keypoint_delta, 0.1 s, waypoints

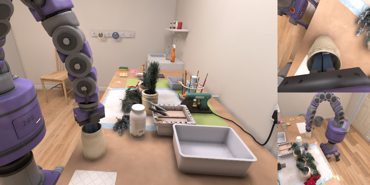R -169 388 459, 0 100 0, 76 0 65, 7. Base. Camera 473, 1 41 91, 100 -2 0

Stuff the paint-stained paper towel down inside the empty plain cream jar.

R500520500497500497504500503 B500500500
